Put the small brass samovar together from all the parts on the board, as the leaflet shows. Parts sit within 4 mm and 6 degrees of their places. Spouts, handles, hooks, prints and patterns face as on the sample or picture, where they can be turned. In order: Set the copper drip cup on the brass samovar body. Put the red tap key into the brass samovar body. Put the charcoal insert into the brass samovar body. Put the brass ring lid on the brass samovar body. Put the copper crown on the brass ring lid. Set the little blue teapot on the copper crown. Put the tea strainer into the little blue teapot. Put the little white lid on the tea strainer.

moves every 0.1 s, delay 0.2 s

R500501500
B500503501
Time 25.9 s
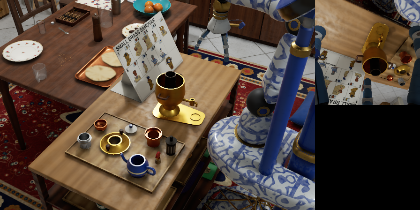C541 R570718590500600499440499420142t500418647i571541647m429541647e627657532

B500510504
B500520508
B501529511
B501537514
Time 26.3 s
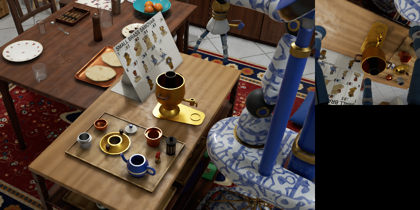C541 R567718586499600499441499419142t500418647i571541647m429541647e624657529

B500543517
B500548519
B500550520
B501551520
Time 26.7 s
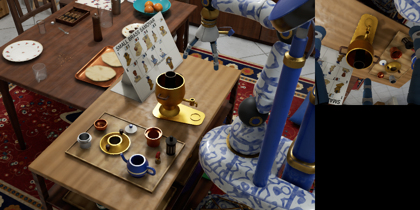C541 R554718570500600499445499416142t500418647i571541647m429541647e613657515

B500549519
B500544517
B500538515
B501531512
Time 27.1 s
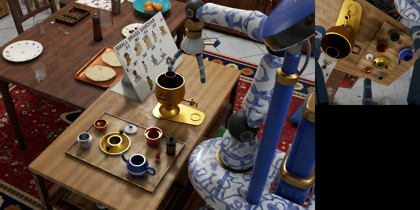C541 R540718551500600499449499414142t500418647i571541647m429541647e604657502

B501522508
B500512504
hold
hold
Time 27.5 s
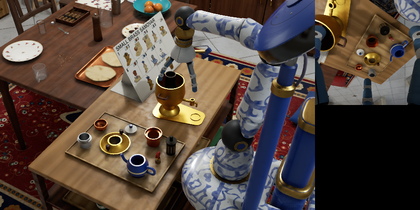C541 R531718539500600499452499412142t500418647i571541647m429541647e596657490

hold
hold
hold
R492505501500501500500t500505500i495497500m505497500
R483510503500502500500t500511500i491495500m509495500
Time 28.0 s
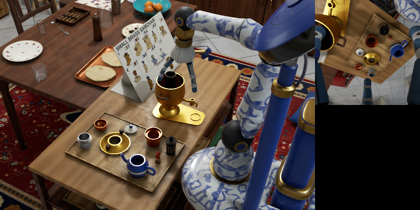C541 R532718539500600499452499412142t500418647i571541647m429541647e596657490

R469517505500507500500t500511500i490494500m510494500
R460523507500511500500t500509499i491495499m509495499
R453526508501514500500t500507500i491495500m509495500
R450527509501515501500t500505500i490494500m510495500
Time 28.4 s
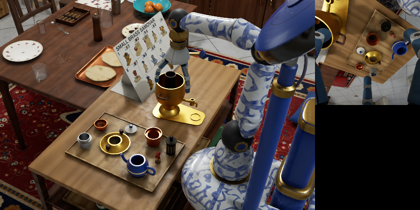C541 R523723541500600499446499416124t500430647i561535647m439535647e581655489

R449527509501515501500t500506500i490494500m510494500
R450527509500516501500t500507500i490494500m510494500
R450528509500516501500t500508500i490494500m510494500
R449528509500515501500t500508500i491495500m509495500
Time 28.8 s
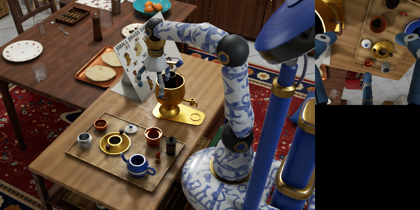C541 R505732544501600499431500427104t500436647i550529647m450529647e560657487

R449528509501515501500t500508500i496498500m504498500e449525504
R450528509501516501500t500508500i497498500m504498500e452528505
R450528508501516501500t500508500i498499500e456531508
R451530508500516502500t500501500i495497499m505497499e460534511
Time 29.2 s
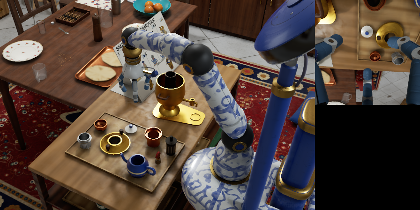C541 R483743548501600499417500445082t500447647i540523647m460523647e536666489

R453534508500515502500t500510498i484491496m516491496
R456537508500515501500t500501500i499499500m501499500
R460541507500516501500t500502500i504503501m495502501
R465546505501516502500
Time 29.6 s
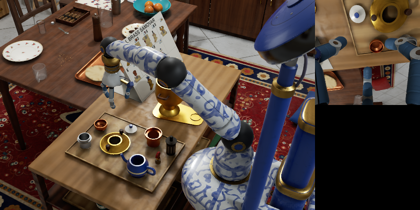C541 R463755551501600499406500465066t500454646i534519646m467520646e517681493

R474548504501515502500
R482547503500513501500
R490538502500508501500i501500500
R496526501
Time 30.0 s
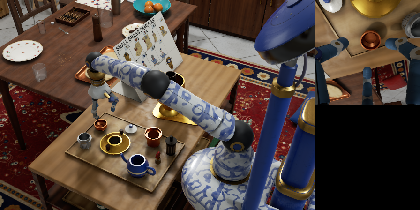C541 R449774554501600499401501487071t500456646i537522647m462521647e506698499

R500513500
R500505500
hold
hold
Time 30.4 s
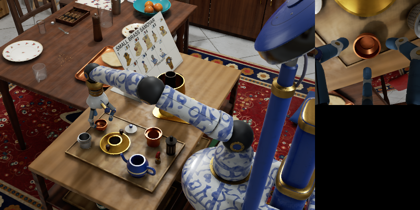C541 R446785554500600499400500494072t500456646i538522647m462521647e503704501

R500506501500501500500
R501511501
R501514502e498504498
R501514501500500501500
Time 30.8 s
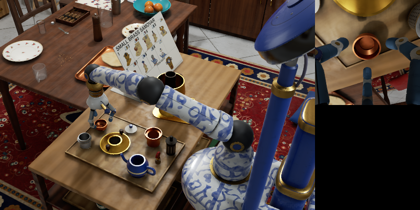C541 R446787554500600499400500495072t500456646i538522647m462521647e503705501

R500513500
R500510500
hold
hold
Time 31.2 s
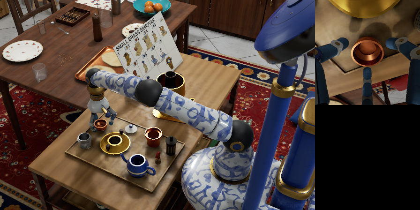C541 R446792555499600499400499495072t500456646i538522647m462521647e502707501

hold
Rt500505500i495497500m505498500
Rt500511500i490494500m510495500
Rt500512500m510495500
Rt500503499i495497499m505497499
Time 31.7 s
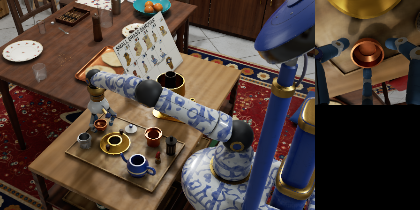C541 R446792555499600499400499495067t500458646i536521647m464521647e502707501

Rt500506498i491495497m509495497
Rt500510497i486492495m514492495
R500497500
R500490500
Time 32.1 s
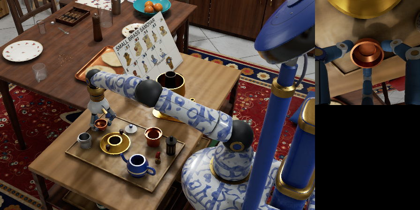C541 R446792555499600499400499495053t500465646i530517646m470517646e502707501

R504479499500501500500
R509468497500502500500
R519462494500503500500
R531463490500504500500
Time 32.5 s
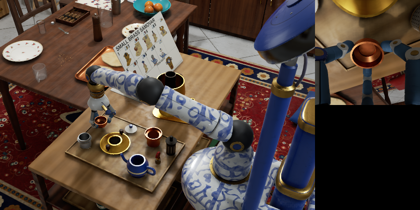C541 R448784554499600500400499496052t500466646i529517646m471517646e504702499

R541470486500505499500e524458474
R548479484500506499500e527460473
R551487483500506499500e531461476
R553493482500506499500e534464479
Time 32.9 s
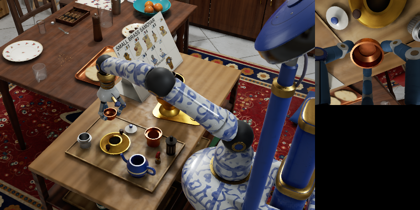C541 R463771549499600500400499503052t500466646i529517646m471517646e514685490

R554497483500505499500e535468482
R554499484499505499500e537470486
R555500487499506499500e538472490
R556500490500506499500i488492496e540475493
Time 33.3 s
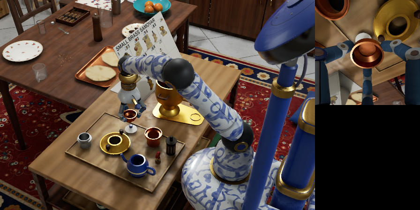C541 R483769542498600500400498510052t500466646i529517646m471517646e524674483

R556500495500505499500
R556500500500505499500
R556500505500506498500
R556500509500506498500
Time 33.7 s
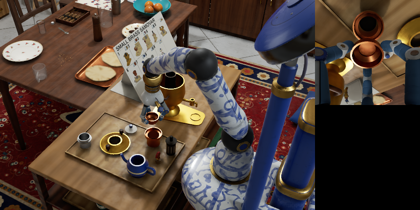C541 R509768539498600500402498518052t500465646i529517646m471517646e545661481

R555500515500506499500
R554500519500505499500
R553501523500505499500e525495510
R551501526500506499500e512498508
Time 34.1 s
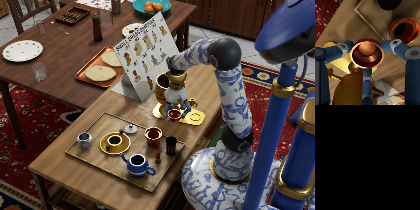C541 R529767543498600500403498525052t500465646i529517646m471517646e558657485

R549503529500506498500
R548507531500505498500
R545515532501505498500
R539525532501506499500
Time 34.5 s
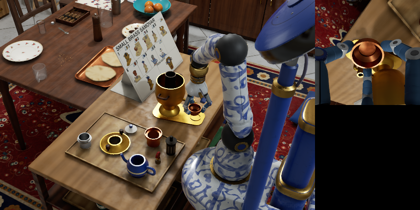C541 R550767553498600499406499533052t500465646i529517646m471517646e563656489

R527534529500505499500
R513542524500503499500e472523542
R502540517501502500500e479521533
R496531510
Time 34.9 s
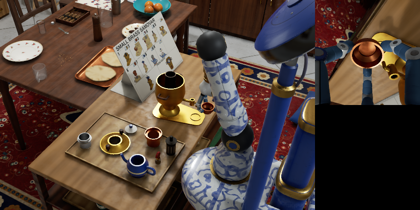C541 R564778565499600499408500540052t500465646i529517646m471517646e550662504

R495519504
hold
hold
R500501501t500510497i489491496m512493496
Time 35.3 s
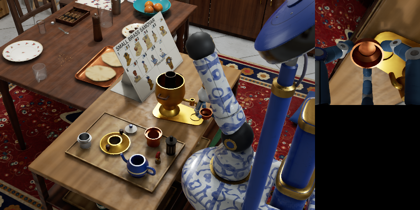C541 R563789568499600500409499541052t500465646i529517646m471517646e543670516

hold
R497502502
R490501504
R484502506
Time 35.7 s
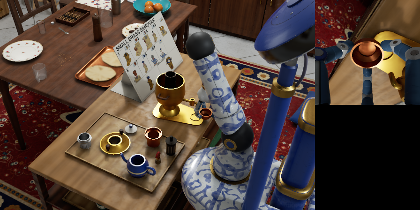C541 R562789569499600500409499541052t500465646i530516646m471517646e543670516

R481502508
R481504508499500500500
R484506507
R489508505
